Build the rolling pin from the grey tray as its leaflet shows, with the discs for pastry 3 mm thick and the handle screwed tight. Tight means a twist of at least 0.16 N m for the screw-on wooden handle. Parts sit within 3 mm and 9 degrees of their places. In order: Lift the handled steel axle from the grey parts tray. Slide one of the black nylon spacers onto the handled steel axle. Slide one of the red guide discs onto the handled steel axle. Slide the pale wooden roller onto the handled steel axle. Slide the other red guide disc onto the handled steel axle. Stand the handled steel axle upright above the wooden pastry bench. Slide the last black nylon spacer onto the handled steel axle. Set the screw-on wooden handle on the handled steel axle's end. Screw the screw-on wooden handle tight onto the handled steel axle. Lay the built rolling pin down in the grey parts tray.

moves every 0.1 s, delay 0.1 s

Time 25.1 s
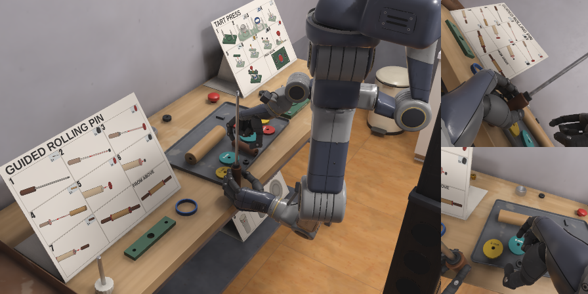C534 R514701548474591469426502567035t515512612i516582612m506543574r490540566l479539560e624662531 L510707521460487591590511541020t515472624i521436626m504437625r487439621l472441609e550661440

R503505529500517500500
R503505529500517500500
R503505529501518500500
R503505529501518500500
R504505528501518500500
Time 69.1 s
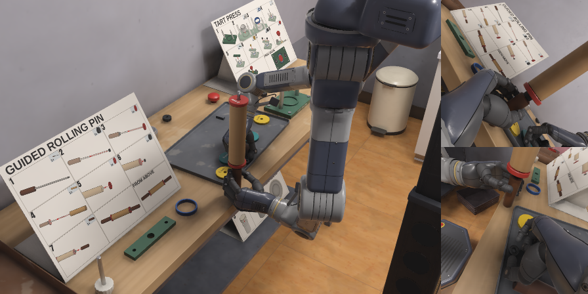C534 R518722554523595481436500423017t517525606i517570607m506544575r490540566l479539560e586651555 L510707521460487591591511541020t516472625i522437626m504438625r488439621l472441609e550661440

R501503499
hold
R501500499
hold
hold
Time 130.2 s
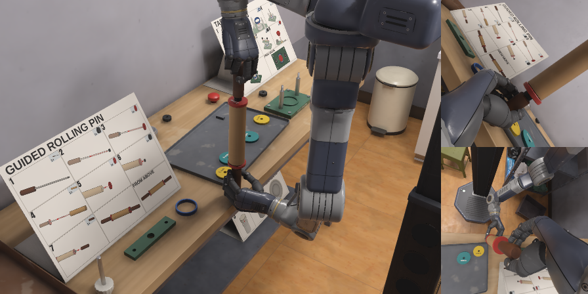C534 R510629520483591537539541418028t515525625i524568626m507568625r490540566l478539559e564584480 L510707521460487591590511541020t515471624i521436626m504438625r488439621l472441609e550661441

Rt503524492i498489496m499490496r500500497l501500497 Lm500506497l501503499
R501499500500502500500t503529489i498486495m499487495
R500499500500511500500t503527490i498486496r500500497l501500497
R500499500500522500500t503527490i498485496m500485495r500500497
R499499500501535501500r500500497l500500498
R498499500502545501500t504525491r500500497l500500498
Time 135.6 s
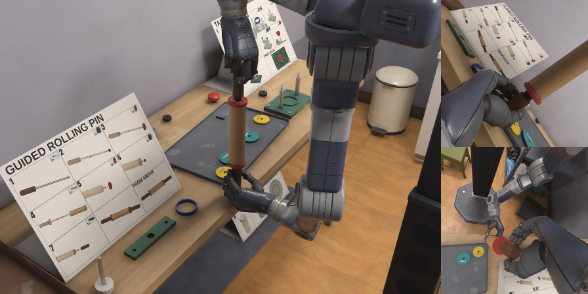C534 R510628520483592536540540418034t514522624i524571625m506572625r490541561l478539556e564584480 L510707521460486591590511541020t515472624i522436626m505438625r488439621l472441609e550661441

Rt500499500r500500502l500500502
hold
Rt501504500i499495500m500495500r500499504l501500503
hold
Rt501504500i500495500m500495500
Rt500504499m500499499
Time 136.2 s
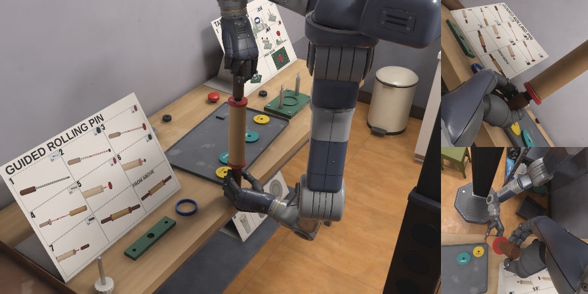C534 R510628520483592536540540418029t515524624i524568625m506568625r490540566l479539559e564584480 L510707521460487591590511541020t515472624i522436626m505438625r488439621l472441609e550661441

Rt501516496i499492498m500494498r500500498l500500498
Rt503527491i498487496m500489496r500500497
R501500500501506500500t503529490i498485495m499487495r500500497l501500497
R500500500501517500500t503526491r500500497e500504500
R499500500501529501500r500500497l501501498
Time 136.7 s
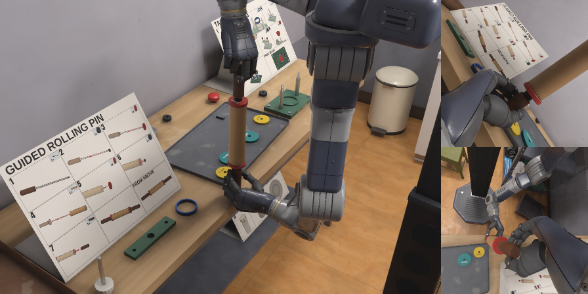C534 R510628520486592538534540415024t514527624i524567625m506567625r490540563l479539557e564584480 L510707521460486591590511541020t515472624i522436626m505438625r488439621l472441609e550661441

R498500501501541501500m500487495r500500497l500500498
R497500500501548500500t503524492i497487496m501488496r500500497l500500498
R497500501501550500500t503522493m501489496r500500497l500500498
R498500502501550500500t503521493i498488496m500490496r500501497l500501498
R499500503501549500500t503517495i498490497m500491497l500501498
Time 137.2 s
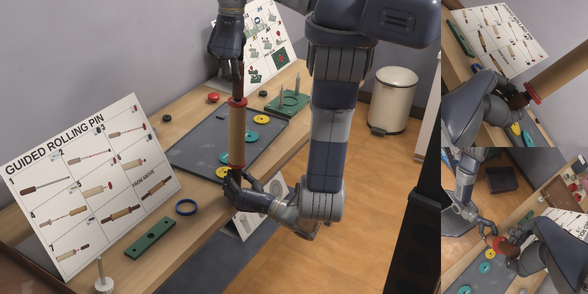C534 R509628520518591536460540418024t514527624i524567625m506566625r490540559l479540553e564585480 L510707521460486591590511541020t515472624i522436626m505438625r488439621l472441609e550661441

R499500503501549500500t503518495i498489497l500501498e506502494
R500499503501550500500t503516496i498491498m500492498r499501499
R500499503501550499500t503518495i498489497m500491497l500501499e509498492
R501500504501550499500t502513497i499492498m500494498r500501499
R502500504501550499500t502515496i498491498m500493498r500501499e506504494
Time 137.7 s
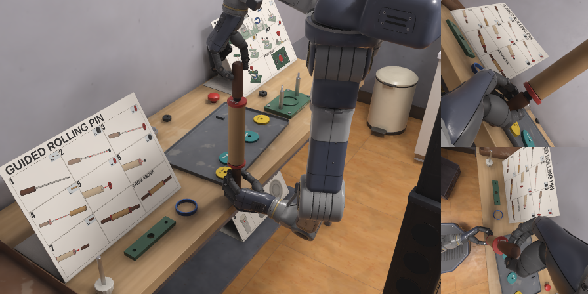C534 R509628521540591506410541484024t515527624i524567625m506566625r490541557l478542551e567586477 L510707521460486591590511541020t516471624i522436626m505438625r488439621l472441609e550661441

R502499504501550499500t502513497i498492498m501495498r500502499e505504495
R502499503500544500500t502516496i498491498m501494498e506505495
R503500502500535500500t502513497i499492498
R503500501500523499500m500494498
hold
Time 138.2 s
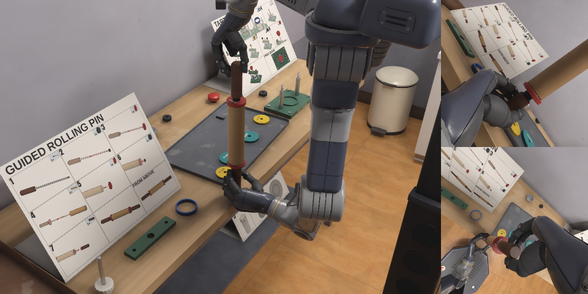C534 R509628522533591476426541554025t515527624i524567625m506566625r490543556l478542551e570589474 L510707521460486591591511541020t516471624i522436626m505438625r488439621l472441609e550661441

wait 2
Rt501506499i499496499m500497499
Rt499500500i500499500m501500500
Rt500499500i500502500m500502500 Ll502502499
Rt500498500i500503500m500503500
R501499501t501497500i500504500m500504500
R501499501500501500500t501493500i500508500m500508500r500499502l500499501
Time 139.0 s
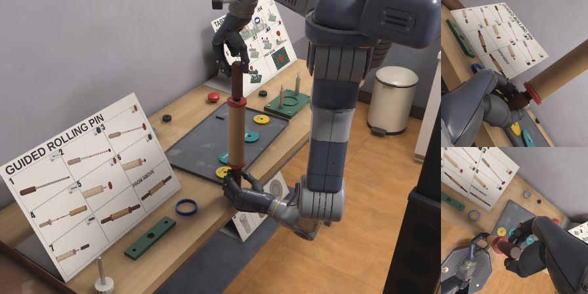C534 R509628521533591475428541556029t514524624i524569626m506568625r490543556l478542551e570589474 L510707521460486591590511541020t516472624i522436626m505438625r488439621l473441609e550661441

Rt500493500m500507500r500497503l501497503
Rm500505500r500499505l500499504
Rt500498500r500499504l500499503
Ri499500500l500501504
R501499500500494500500r500500502
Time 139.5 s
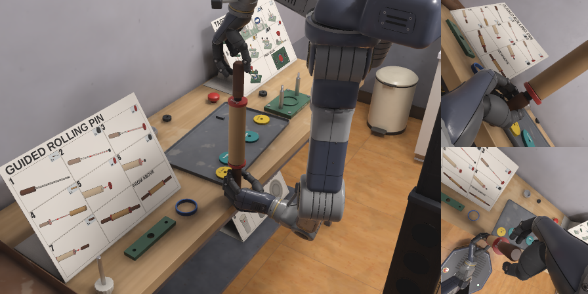C534 R509628522532591474429541557045t515517624i524577626m506576625r490541561l478540555e570589474 L510707521460486591590511541020t515472624i522436626m505438625r488439621l473441609e550661441

R500499499500485500500r500500502
R500495498500473500500r500500502l500500501e498491501
R500487497500461500500r500500502e495490504 Ll500502499
R499482497500454501500r500500502l500499501e490496508
R498481498500452502500r500500502e490499509
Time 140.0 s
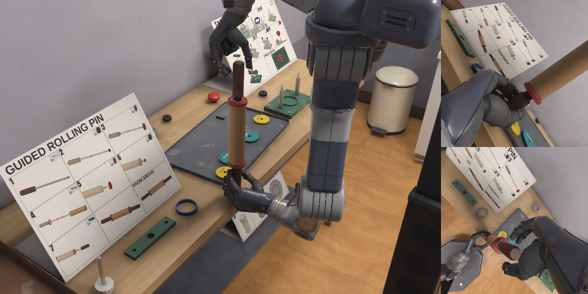C534 R509626521540591489412541525045t515516624i523577626m506576625r490541564l478540558e569586476 L510707521460486591590511541020t515472624i522436626m505438625r488439621l473441609e550661441

R495486501503456504500e492501507
R491493506508464506500l501500501e496504504
R488498509510471508500e499506501
R487499510510476510500
R486500510510479511500
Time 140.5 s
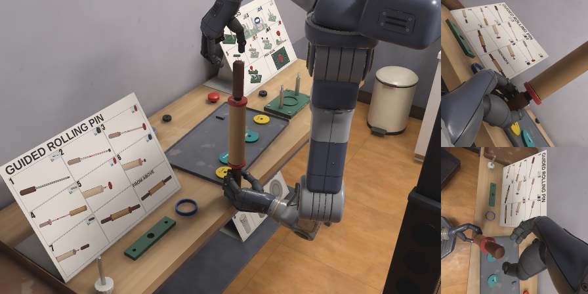C534 R503620524527593527415536461045t515516624i523577626m506576625r490541566l479540559e565588479 L510707521460486591590511541020t515472624i522436626m505438625r488439621l473441608e550661441

R487501510510481512500
R487500511509481512500
R487500511509480513500
R488501512508479514500
R489501512506476514500
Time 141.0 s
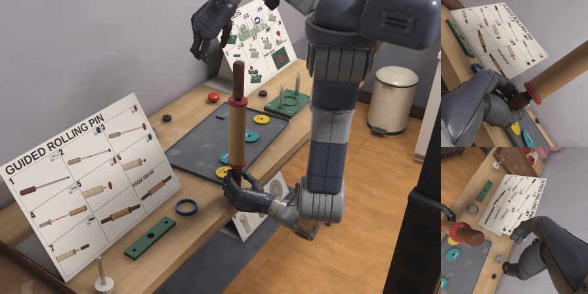C534 R494620530492588547428527436045t515516624i523577626m506576625r490541566l479540559e566594478 L510707521460486591591511541020t515472624i522436626m505438625r488439621l473441608e550661441

R490501511505479512500
R492501508504488509500
R496500505502495506500
hold
hold
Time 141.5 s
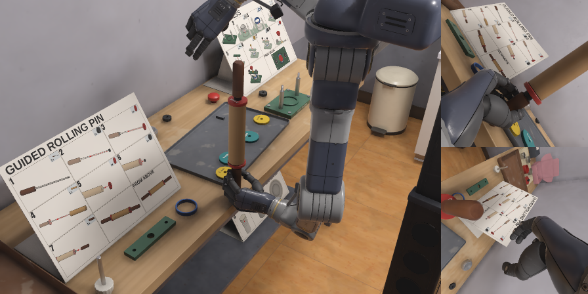C534 R487620535461579547445521419045t515516624i523577626m506576625r490541566l479540559e565598481 L510707521460486591590511541020t515472624i522436626m505438625r488439621l473441608e550661441

R501500500
hold
Re498510505
Re497527512
Re495535519
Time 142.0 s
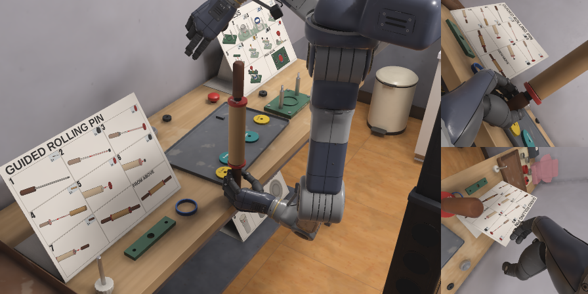C534 R487620535461579547445521419045t515516624i523577626m506576625r490541566l479540559e564600482 L510707521460486591590511541020t515472624i522436626m505438625r488439621l473441608e550661441

Re495535523
Re496533525
Re496530527
Re496528529
R501499501e497525531
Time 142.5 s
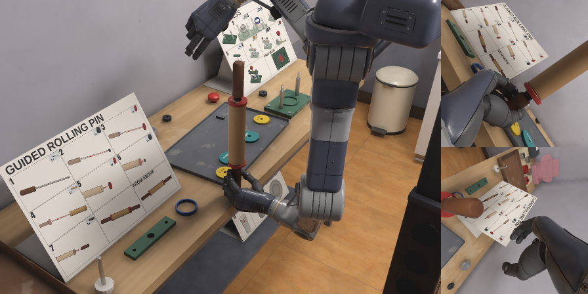C534 R487620535461579547445521419045t515516624i523577626m506576625r490541566l479540559e562618494 L510707521460486591590511541020t515472624i522436626m505438625r488439621l473441608e550661441

Re498522531
Re498519531 Ll499502500
Re499517532
Re499514533
R501500500e500511530
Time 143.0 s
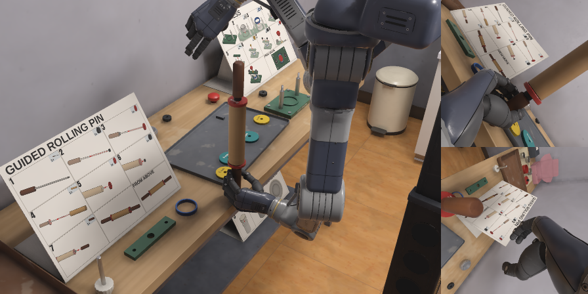C534 R487620535461579547445521419045t515516624i523577626m506576625r490541566l479540559e560630511 L510707521460486591590511541020t515472624i522436626m505438625r488439621l472441609e550661441

Re500506518
hold
hold
hold
R505500498501500502500
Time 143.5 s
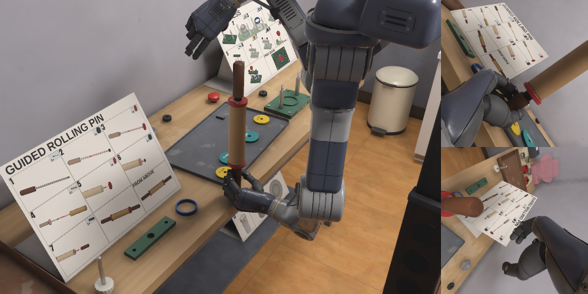C534 R487620535461579547445521419045t515516624i523577626m506576625r490541566l479540559e560633519 L510707521460486591590511541020t515472624i522436626m505438625r488439621l472441609e550661441

R509500495502499504500 Lt497470488l501503499
R514500492502499507500
R518500490502499510500
R520499489502498511500
R520499490502497511500
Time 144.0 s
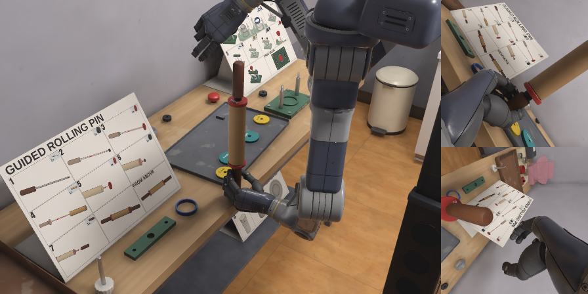C534 R492620532452573549444517419045t515516624i523577626m506576625r490541566l479540559e567639518 L510707521460486591590511541020t516472624i522436626m505438625r488439621l472441608e550661441

R519500490502496511500
R519500490501496511500
R519500489501495512500
R519500489502494513500
R520501490502494513500
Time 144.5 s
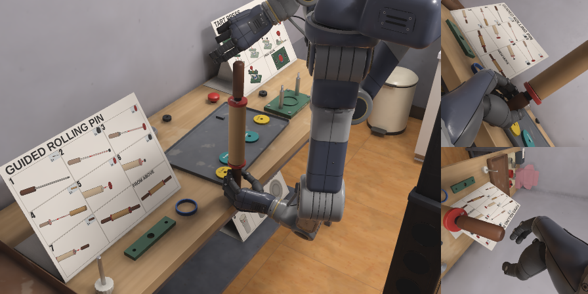C534 R501619526434559546448508415045t515516624i523577626m506576625r490541566l479540559e581651519 L510707521460486591590511541020t516472624i522436626m505438625r488439621l472441608e550661441

R519502490503494513500
R518503490505495515500
R515505491506496517500
R509512495507498517500
R504519499508499516500
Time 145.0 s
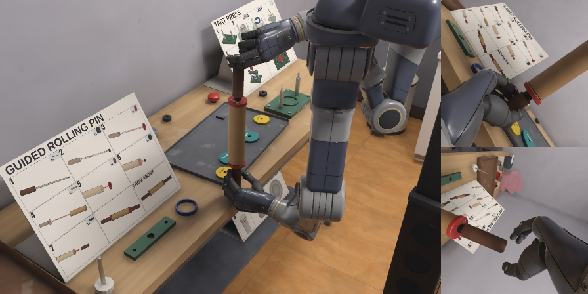C534 R510620521416535542456501410045t515516624i523577626m506576625r490541566l479540559e607661527 L510707521460486591590511541020t516472624i522436626m505438625r488439621l472441608e550661441

R502522499507499514500
R501522500506500512500
R500522500506500511500
R500521499505500511500
R501517499503500508500
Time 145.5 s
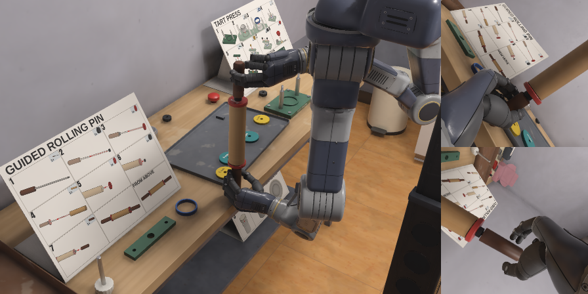C534 R511630521410508544456501410045t515516624i523577626m506576625r490541566l479540559e633660538 L510707521460487591590511541020t516472624i522436626m505438625r488439621l472441608e550661441

R501511499
hold
R500501500
hold
hold
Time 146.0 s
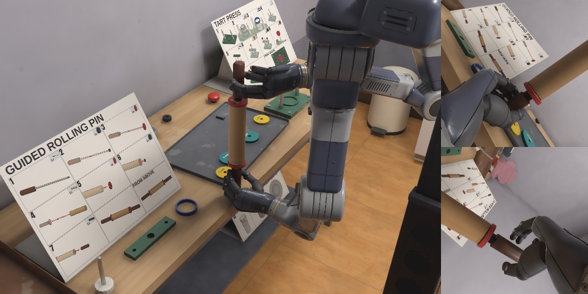C534 R511635520410500544456500410045t515516624i523577626m506576625r490541566l479540559e638659540 L510707521460486591590511541020t516472624i522436626m505438625r488439621l472441608e550661441

R501500499
hold
Rt500505500i500495500m500496500
hold
Rt500505500i500495500m500496500
Rt500505500i500495500m500496500
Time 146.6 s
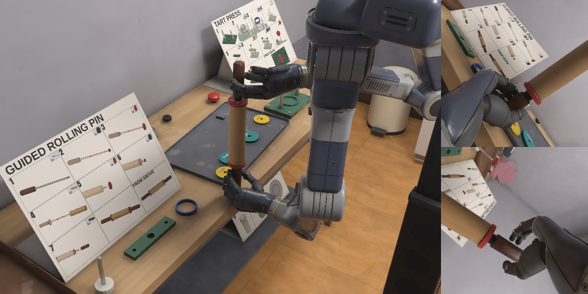C534 R511635520410500544456500410038t515520625i523573626m506573625r490541566l479540559e638659540 L510707521460487591590511541020t516472624i522436626m505438625r488439621l472441608e550661441

Rt500504500i500495500m500496500
Rt500504500i500494500m500496501
Rt500505500i500494500m500496501
Rt500505500i500494500m500495500
Rt500500499i500499500m500494500
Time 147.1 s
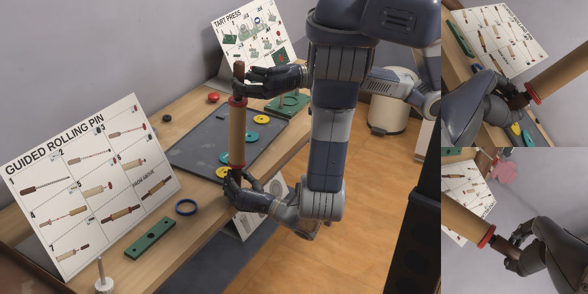C534 R511635520410500544456500410026t515525625i523566626m506567626r490541566l479540559e638659540 L510707521460487591590511541020t515472624i522436626m505438625r488439621l472441608e550661441

Rt500500499i500500499m500497499 Lr501505498l502503499
R500494499t501515496i499492497m500495497r500500499l500500499 L500496499
R500484500t502528492i498486496m499490495r500500497l500500497 L500485499
R499479509497502501500t503535487i498482494m499486494 L498479502498502501500r500505498l501502500
R496483526492506501500r500500497l501500498 L494482507493505501500
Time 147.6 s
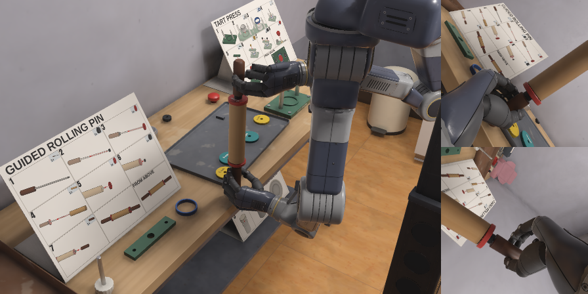C534 R511633520410500544456500410022t516527624i524564625m506564625r490541565l479540558e637659539 L510705521460487591590511541020t515472624i521437626m505438625r488439621l473441608e549661438

R495491539488508501500r500500497l501501498 L491488510488508501500
R495499546486509501500l501501498 L490494511486510501500
R496505548486510501500r500500497l500500498 L489497512485511502500
R497507548486511501500i496482493l500500498 L489497513485511502500
R498509547485511501500r500501497l500500498 L489497512485510501500
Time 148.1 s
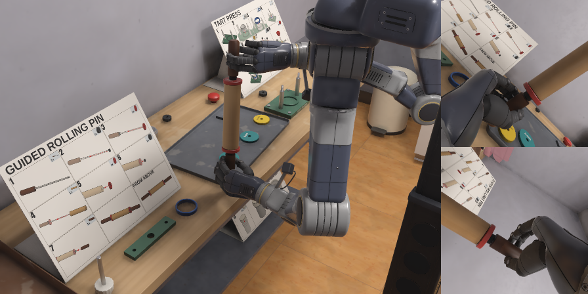C534 R508630542417510555444480420021t516528624i525564626m506564625r490541560l479540555e634660536 L505700527475507596595519524020t515472624i521437626m505438625r488440621l472441609e548657426

R500511546485510501500 L489497512485510501500
R501513545485510501500r499501498l500501498 L489498513484510501500
R502514544485511501500 L489498514484510501500
R503516542485511501500 L489498513485510501500
R504518541485510501500r500501499 L489499514485510501500
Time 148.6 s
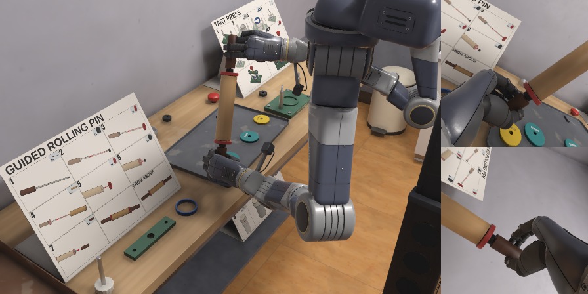C534 R507637568429528565430459441021t515528624i523564625m506564625r490542557l478541552e631661532 L499700534493535593597524498020t515472624i521437626m505438625r488440621l472441609e548655421

R505521540485510501500 L488499514484510501500
R505523539485510501500 L489499515484510501500
R505524538485509501500 L489499515485510501500
R506526536485509501500 L489499515485509501500
R507528534485509501500 L488499515484509501500
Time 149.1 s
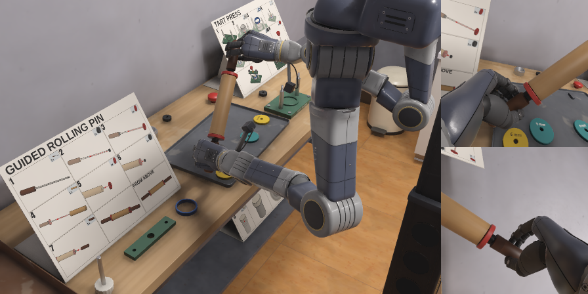C534 R509651590441547566422445470021t515528624i523564625m506564625r490542556l478541551e625661530 L493701542509561579594520473020t515472624i521436626m505438625r488440621l472441609e554659431

R507529532484509501500 L487499515484509501500
R507531529484509501500 L489501515484509501500t499470488
R506532527484509501500 L489502515484509501500
R507533525484509501500e479499498 L489501516484509501500
R507534523484509501500 L489501516484508501500
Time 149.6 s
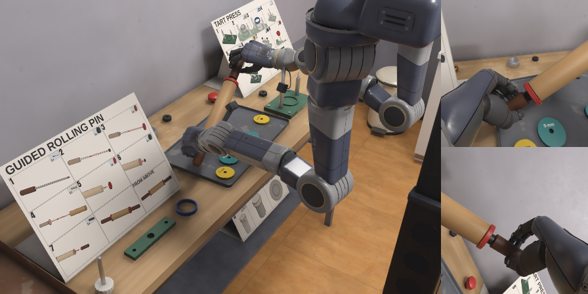C534 R512669607451565558420440501021t515528624i523564625m506564625r490542556l478541551e616662529 L486703550520582554588510453020t515472624i521436626m505438625r488440621l473441609e554662454

R507536520485508500500 L488502515484508502500
R507536519484508500500 L489501516484508502500
R507536516484509501500 L489502516484508501500
R507537513484509501500 L489503516484509501500
R507538510485508501500 L490505516484508501500
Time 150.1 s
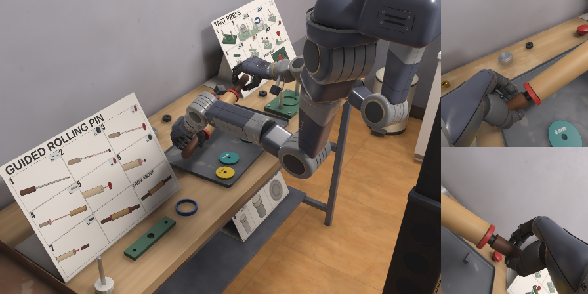C534 R516690618459581542424444532021t515528624i523564625m506564625r490542556l478541551e605660529 L479706558525594523579494439020t515472624i521437626m505438625r488440621l473441609e545656478

R506539507486507501500 L490509514486507501500
R504535504490506500500t502532487r500501499 L493513510490505501500
R502526501495503500500e488497506 L496515504495503501500
R502519499e492498505 L499515500l500502499
R502514499 L501513498500500501500
